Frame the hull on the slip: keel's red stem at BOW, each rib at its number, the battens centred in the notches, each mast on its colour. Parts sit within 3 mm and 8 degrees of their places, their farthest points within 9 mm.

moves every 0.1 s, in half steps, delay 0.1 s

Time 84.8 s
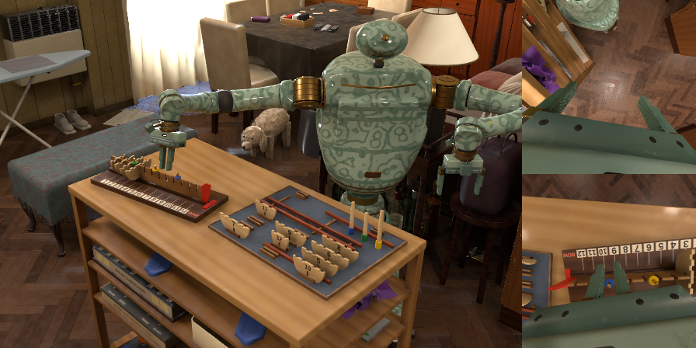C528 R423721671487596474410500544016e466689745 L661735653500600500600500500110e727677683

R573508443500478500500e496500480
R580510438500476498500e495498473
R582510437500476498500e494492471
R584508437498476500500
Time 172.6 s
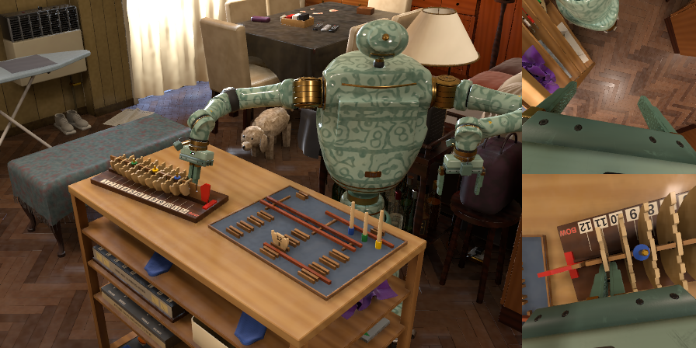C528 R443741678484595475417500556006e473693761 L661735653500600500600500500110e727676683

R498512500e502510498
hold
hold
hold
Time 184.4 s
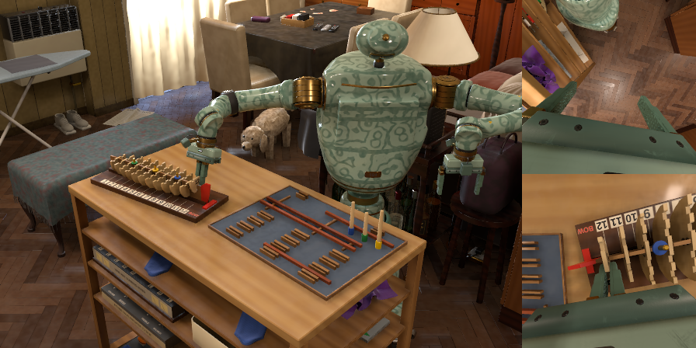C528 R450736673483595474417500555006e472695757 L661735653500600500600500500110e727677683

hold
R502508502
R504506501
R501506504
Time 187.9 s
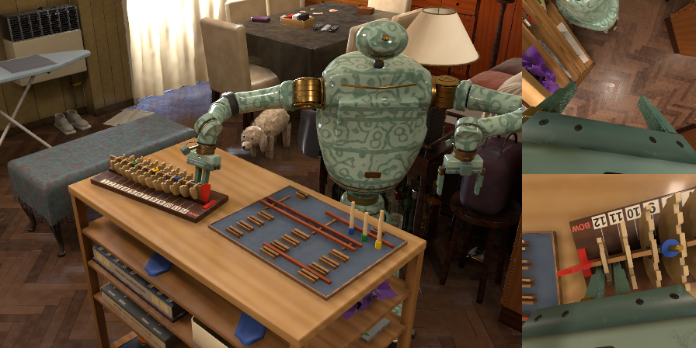C528 R449741673484596475417501556017e472696757 L661735653500600500600500500110e727677683

R513426495502494502500e490478490
R538434485504484501500
R562450474506476501500
R577480469508470500500
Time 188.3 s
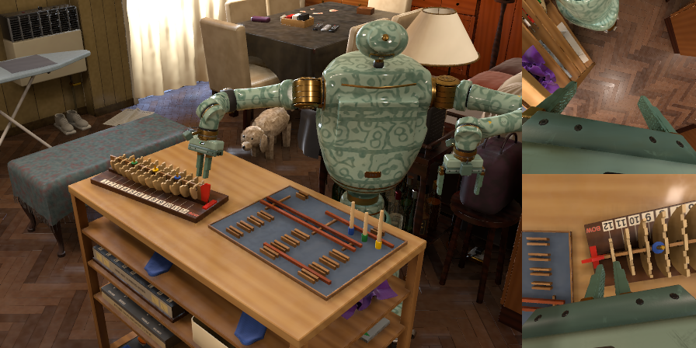C528 R454727671485596476414499550017e470691755 L661735653500600500600500500110e727677683

R587504465508466500500e486486458
R587518467508466500500
R587520467508466498500
R587520467508466498500
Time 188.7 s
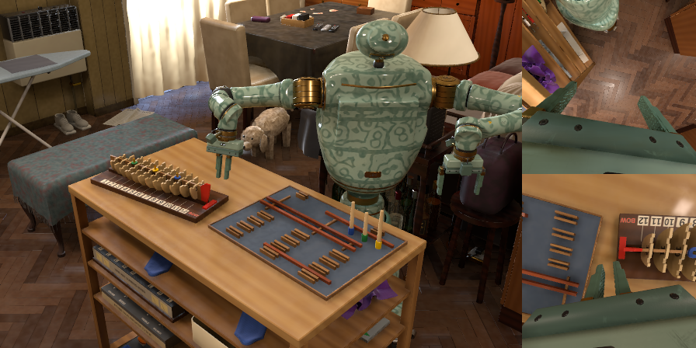C528 R472726664490597479404496528017e466687746 L661735653500600500600500500110e727677683

R589520464508466500500
R589522464506464501500
R589522464506464499503
R587520467508466498500
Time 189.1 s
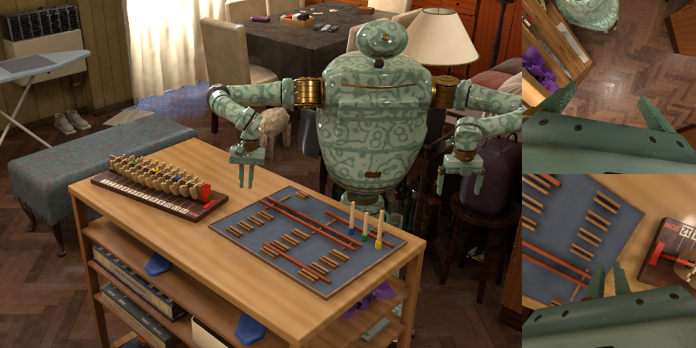C528 R491731656494598483400494501017e464680731 L661735653500600500600500500110e727677683

R589520466508466498500
R589520464508466498500e517464401
R587520465508466500500e527462399
R587518465506466501500e536468401
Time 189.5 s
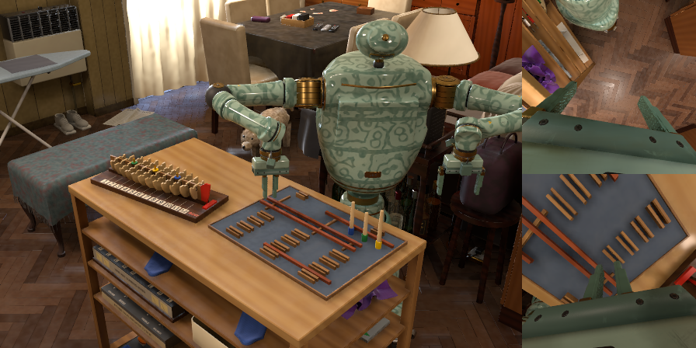C528 R511736648498599489403495475020e466672710 L661735653500600500600500500110e727677683

R589520464506464499500e546478401
R587520465508464498500
R585520465508466498500
R581518468506470499500
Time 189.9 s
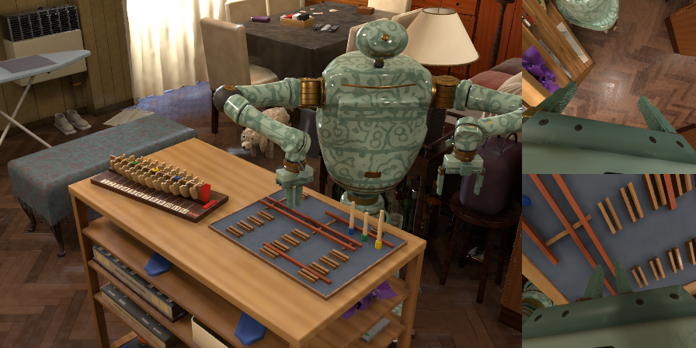C528 R530740641499600495414497450020e476666688 L661735653500600500600500500110e727677683

R574516471504472499500
R555512477504478499500
R536506485502486500500
R517502493500492498500
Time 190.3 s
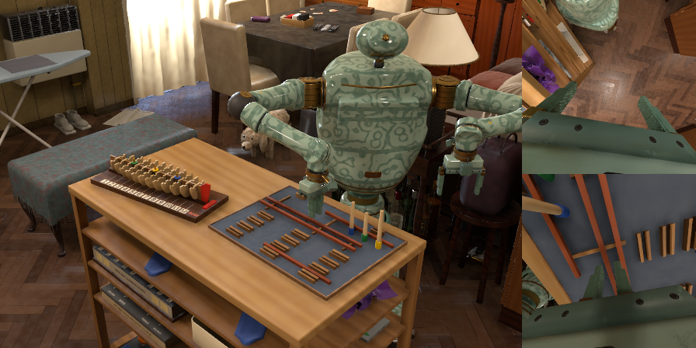C528 R545744635500600500426500433020e487666673 L661736653500600500600500500110e727677683

R504500497500498498500
hold
hold
hold
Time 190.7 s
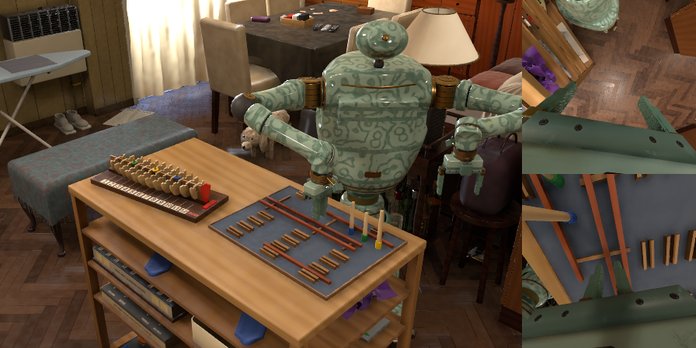C528 R547744633500600500428500431020e489666671 L661735653500600500600500500110e727677683

hold
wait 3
R500514502
R500530502
R500534502
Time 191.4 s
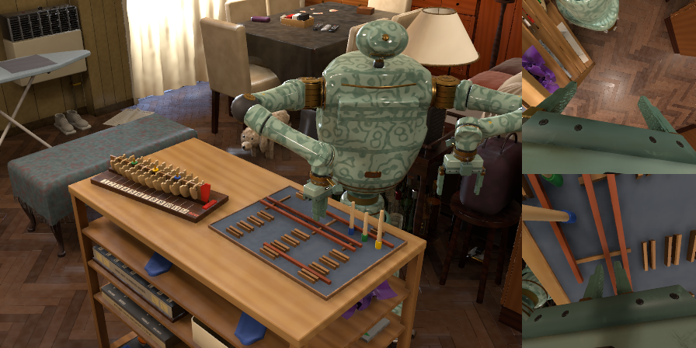C528 R547747634500600500428500431020e489667671 L661735653500600500600500500110e727677683

R500528500
R498518502
hold
hold
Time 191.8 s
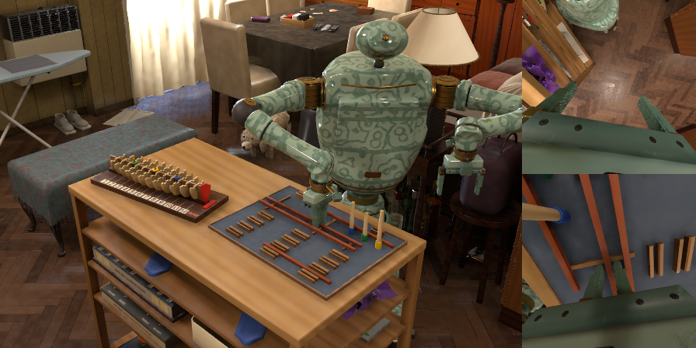C528 R547752634500600500428500431020e490671670 L661735653500600500600500500110e727677683

R500498500500500500480
hold
hold
hold
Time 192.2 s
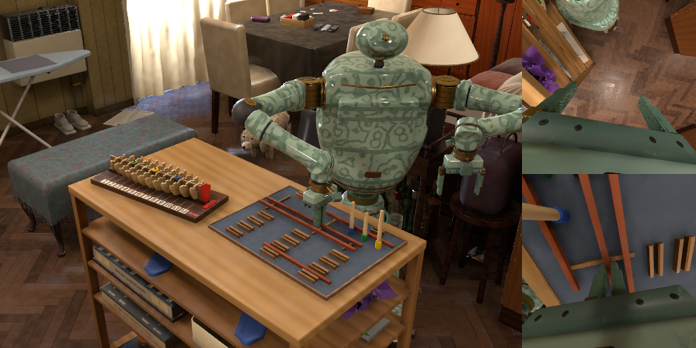C528 R547752634500600500428500431009e490671670 L661735653500600500600500500110e727677683

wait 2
R500482502
R494466503
R476452511
R455446519500498500500
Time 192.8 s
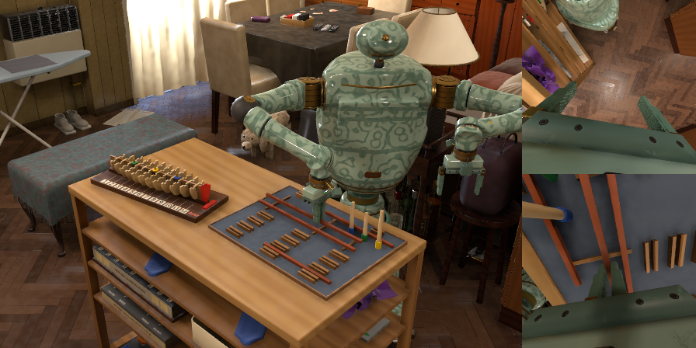C528 R546747634500600500428500431009e489669671 L661736653500600500600500500110e727677683

R430456528500496500500
R413472535500496502500
R407478536500496502500e444494580
R405480537502496502500e447500586
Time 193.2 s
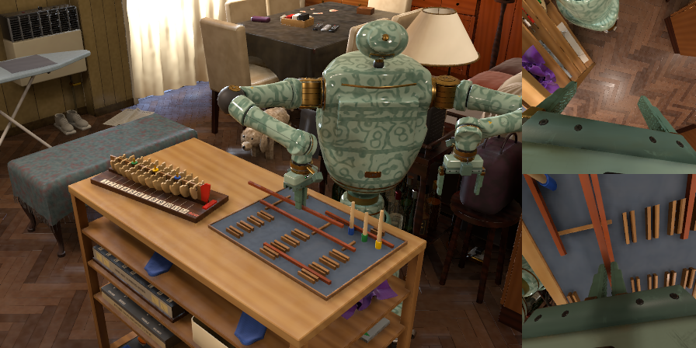C528 R530739641500600499430500429009e478665684 L661735653500600500600500500110e727677683

R405482537502496500500e454514588
R403482537500496500500e457528594
R404482539500496502500e467536590
R404480539502496502500
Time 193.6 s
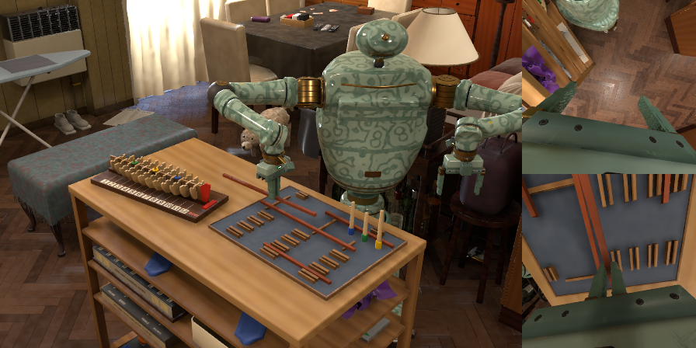C528 R509734649501600499432500426009e467668705 L661736653500600500600500500110e727676683

R403480537502496502500
R403480537500496502500
R403480537500496502500
R403480537500496502500
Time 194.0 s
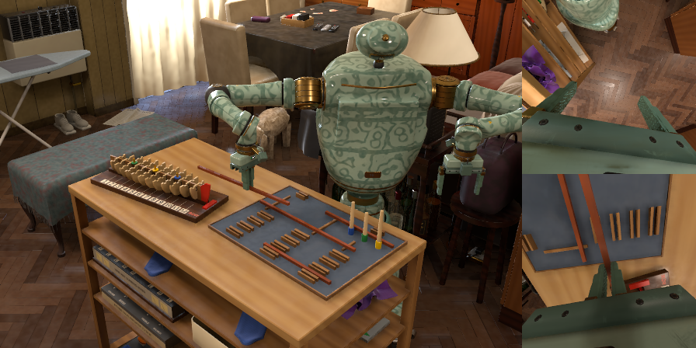C528 R488730657501600499435500424009e464677724 L661735653500600500600500500110e727677683

R403482537503496504500
R402480539503496504500
R402480539500496502500e505516538
R403480537500496502500e504510530
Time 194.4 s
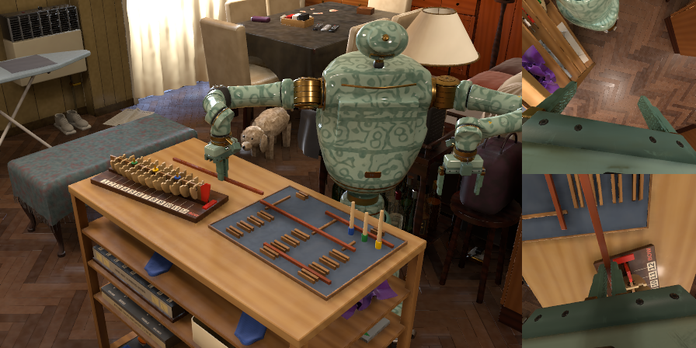C528 R467726665501600500437500422009e464682736 L661735653500600500600500500110e727677683

R401480537500496502500e503498524
R403480537500496502500e501492516
R401480537500496502500e500488508
R403480537502496502500e498484502
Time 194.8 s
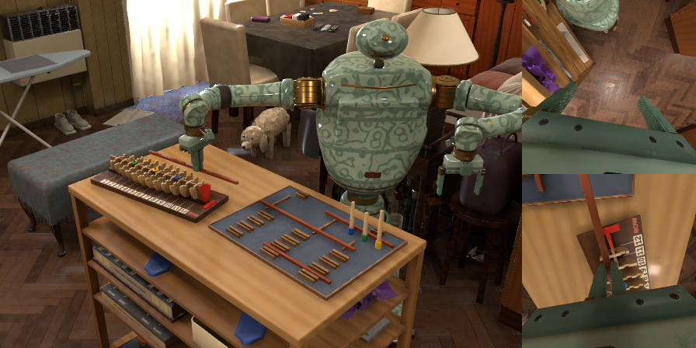C528 R446721673501600499440500420009e465683742 L661735653500600500600500500110e727677683

R405480537500494502500e495480497
R403482537500494502500e496474491 Le500502500
R403494535
R409512534501496504500
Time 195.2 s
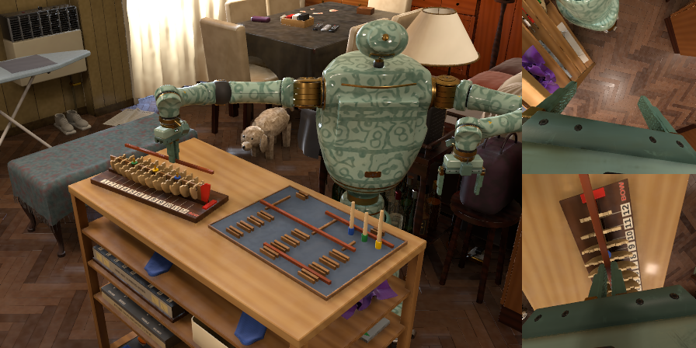C528 R425718682502600499443500418009e465679742 L661736653500600500600500500110e727677683

R434540525
R460560516
R481554506
R492538502
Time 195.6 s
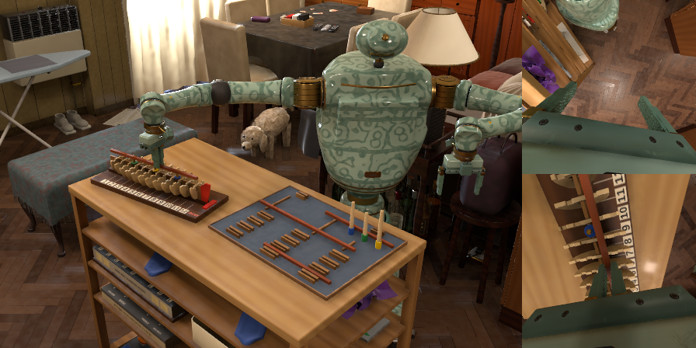C528 R413728687501600500444500417009e464678738 L661735653500600500600500500110e727677683

R498518500
hold
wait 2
R500500500
hold
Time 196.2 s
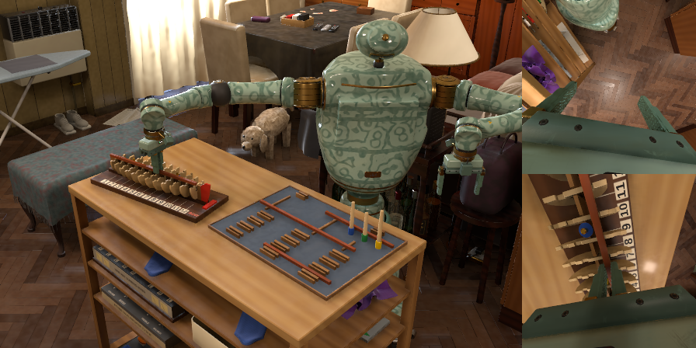C528 R413731687500600500444500417009e464679738 L661735653500600500600500500110e727677683

hold
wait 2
R500506500
R500514500
R498516502
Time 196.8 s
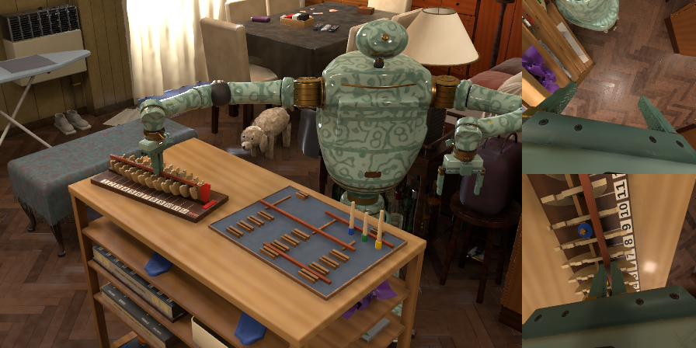C528 R413732686500600500444500417009e464679738 L661735653500600500600500500110e727677683

R500514502
hold
R500502502
hold
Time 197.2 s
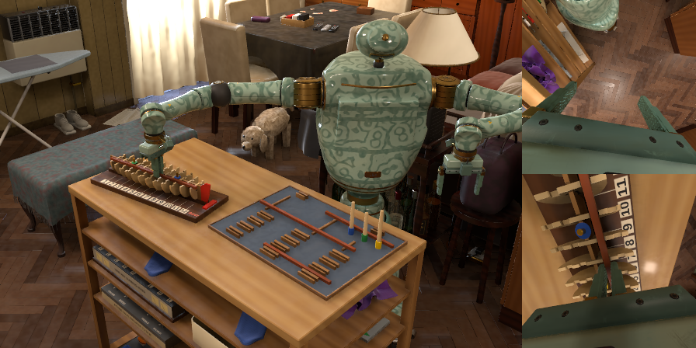C528 R413735687500600500444500417009e464679738 L661735653500600500600500500110e727677683

hold
R500498500
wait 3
R500500500500500500510
R500500500500500500506
hold
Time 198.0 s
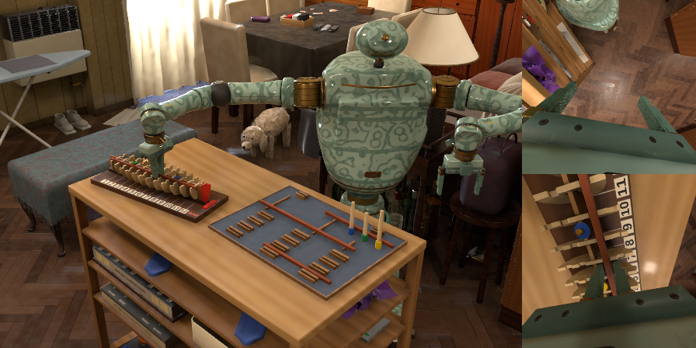C528 R412735686500600500444500417019e464679738 L661735653500600500600500500110e727677683

R500500502
hold
hold
hold
R500482500
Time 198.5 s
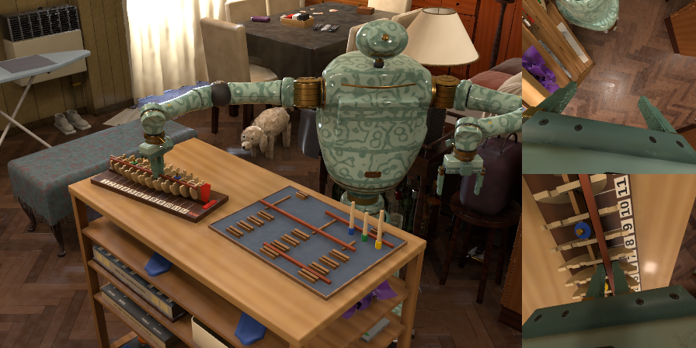C528 R412735687500600500444500417015e464679738 L661735653500600500600500500110e727677683

R504462499
R515442495
R530432488e499494504
R556448475502502500500e502502510
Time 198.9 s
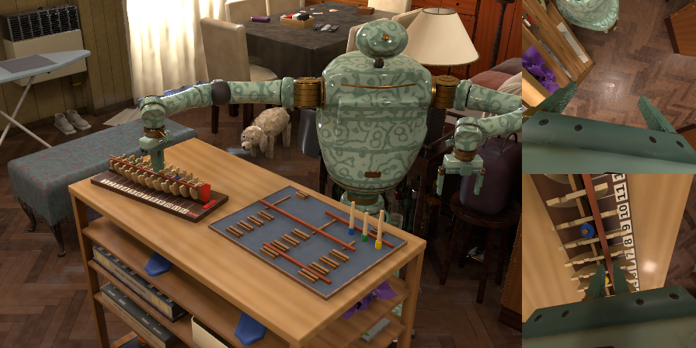C528 R414728686500600499444499417015e464678739 L661735653500600500600500500110e727677683

R583474464502504500500e503506516
R594496459500506500500e501508514
R596510459500506498500e500510508
R596516459500504498500e498508498
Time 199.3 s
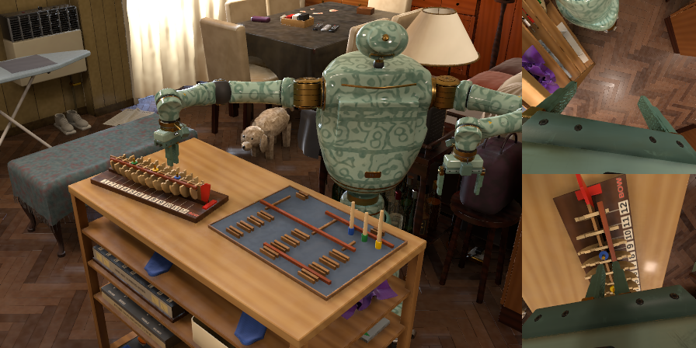C528 R430721679499600500442499418015e465679742 L661735653500600500600500500110e727677683

R598518457500504498500e498506490
R598518457500504498500e499504484
R600516456500504498503e497504476 Le498502500
R600516458500506498500
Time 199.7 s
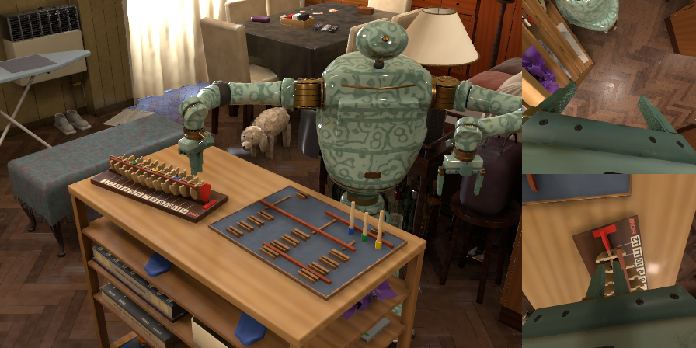C528 R451724669499600500439499420015e464680740 L661736653500600500600500500110e727677683

R598516459500506498500
R600520456500504498500
R598518457500504498500
R598516459500504498500
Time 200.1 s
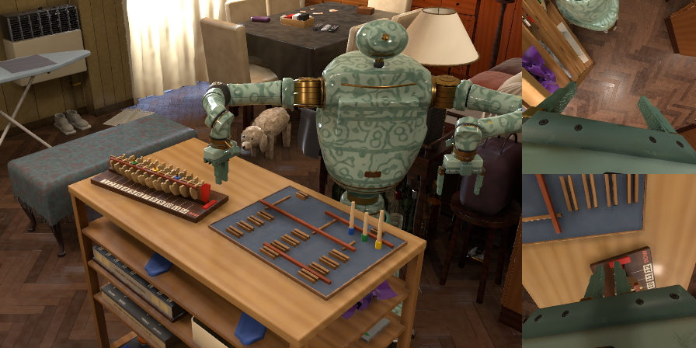C528 R472728660499600500436500423018e464678731 L661735653500600500600500500110e727677683

R600516458500504498500
R600518456500506498500
R600518456
R598516459498504498500
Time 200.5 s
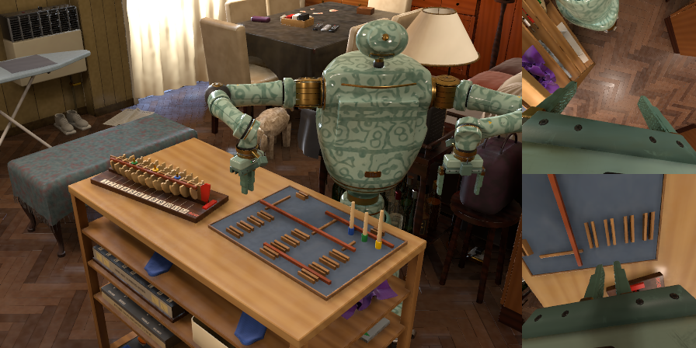C528 R493732650499600501434500425018e464674716 L661735653500600500600500500110e727677683

R600516458498506498500e528478411
R600518458e535482408 Le500494500
R596516457500504500500
R598516459500506498500
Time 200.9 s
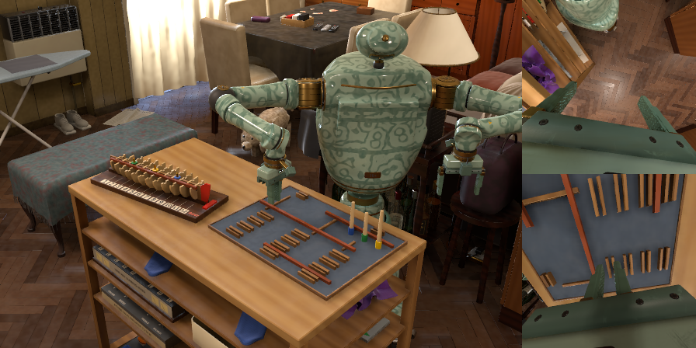C528 R514736640499600500431500427018e470670697 L661736653500600500600500500110e727677683

R598516459
R590518462500504498500
R577520467
R549526478498502500500
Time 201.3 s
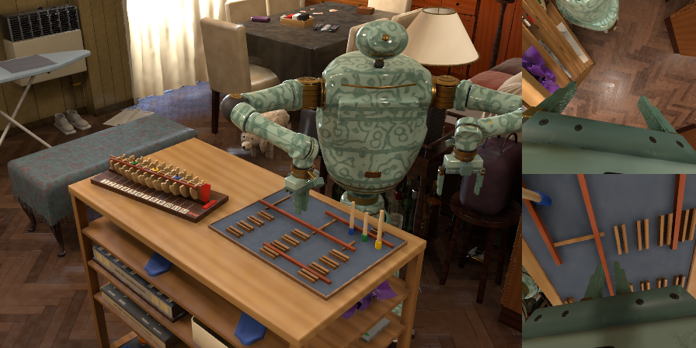C528 R535739631500600501429500430018e482671679 L661735653500600500600500500110e727677683

R522528490498502500500
R508518498
hold
R500500502500500498500
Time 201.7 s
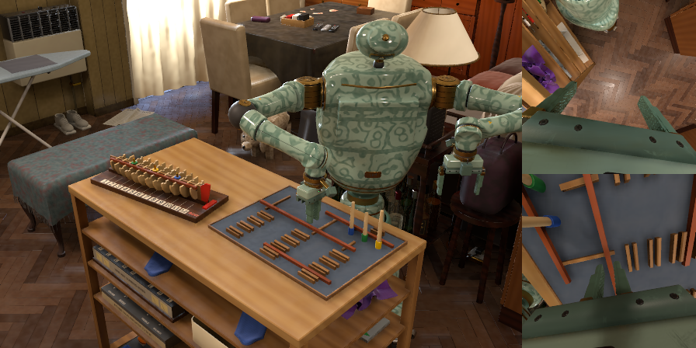C528 R542744628499600500428500431018e487673673 L661735653500600500600500500110e727677683

hold
hold
hold
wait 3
R500514500
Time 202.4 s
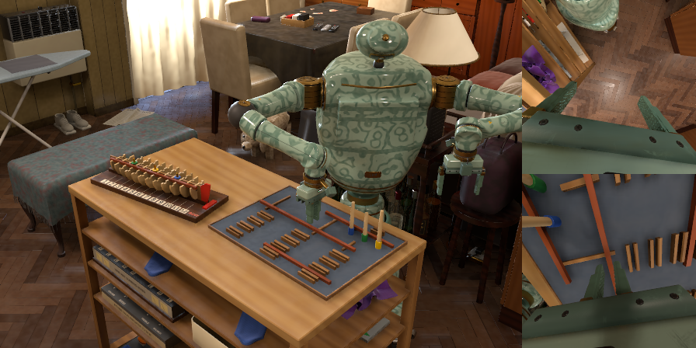C528 R542744628500600500428500431018e487673673 L661735653500600500600500500110e727677683

R500530500
R500534500
R500530500
R498516500
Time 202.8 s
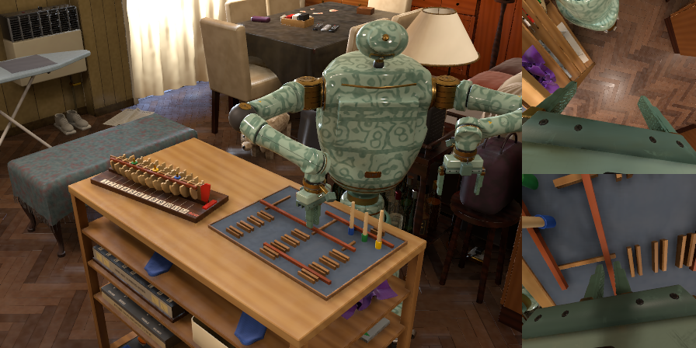C528 R542750628500600500428500431018e487676672 L661735653500600500600500500110e727677683

hold
hold
R500500502500500500482
hold
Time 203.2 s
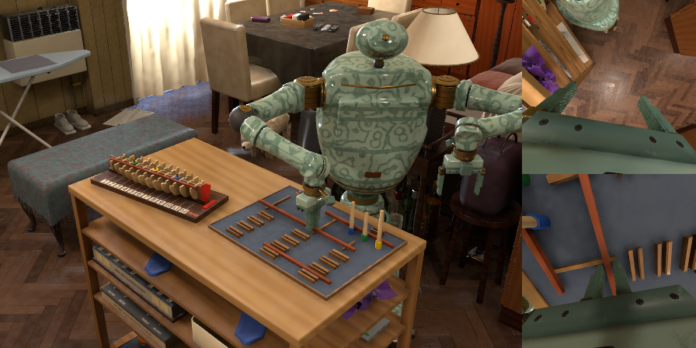C528 R541752628500600500428500431018e487677672 L661735653500600500600500500110e727677683

hold
hold
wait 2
R500482500
R494462503
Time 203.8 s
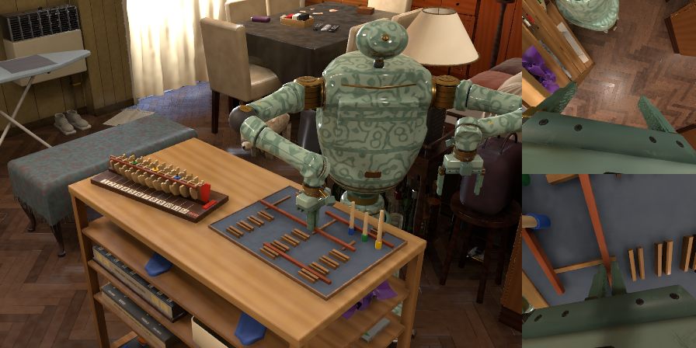C528 R541752628500600500428500431009e487677672 L661735653500600500600500500110e727677683

R478444512
R458438524500498500500
R434452537500496500500
R415470547500496500500
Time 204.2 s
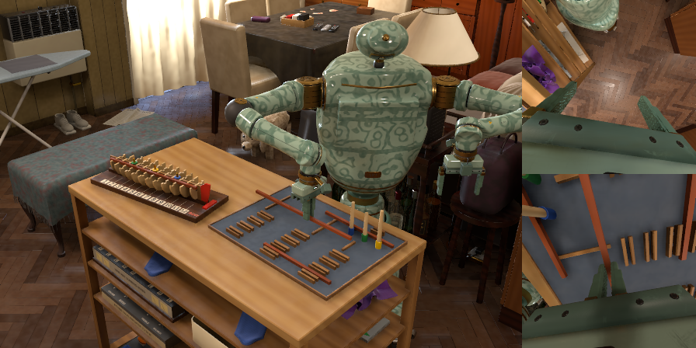C528 R537741631500600500428500430009e482672677 L661736653500600500600500500110e727677683

R406480551502496500500
R404482553502496502500
R406482553502494502500
R408484550
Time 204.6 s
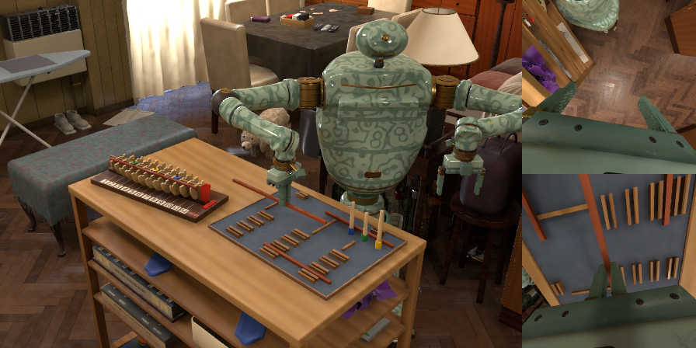C528 R517736641501600500431500428009e470671697 L661735653500600500600500500110e727677683

R406484551500496502500
R404484551500494502500
R404482553
R404482553502496502500
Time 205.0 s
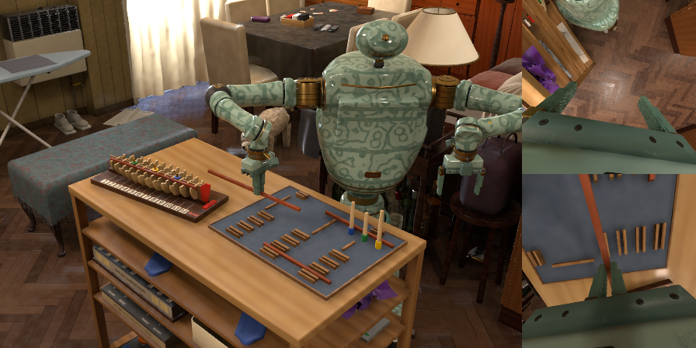C528 R497732652501600499434500425009e464675718 L661735653500600500600500500110e727677683

R406482551502494502500e500526575
R404484551e503526569
R404484551500496502500e506520562
R404482551500496502500e507510556
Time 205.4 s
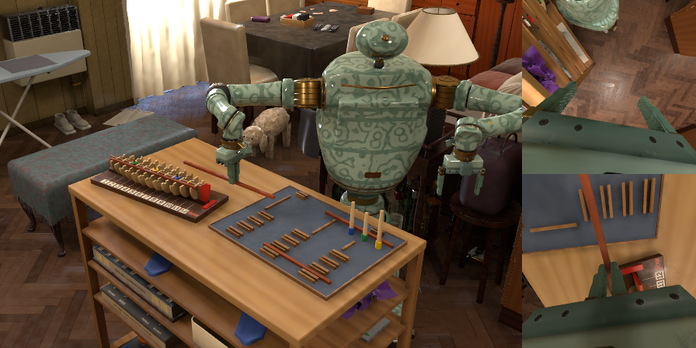C528 R476728664501600500436500423009e464680735 L661736653500600500600500500110e727677683

R404482551500496502500e507504546
R404482551502496502500e507502537
R404482551502494502500
R404482551
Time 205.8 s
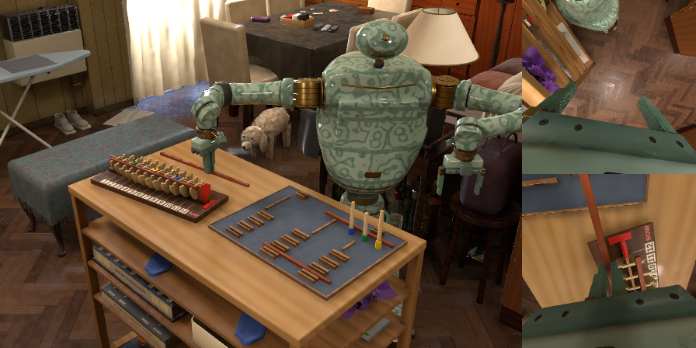C528 R456724675501600500439500421009e466682746 L661735653500600500600500500110e727677683

R404482551500496502500
R406482551500496502500e502488510
R404488551500496502500e500492502
R408498548500494502500
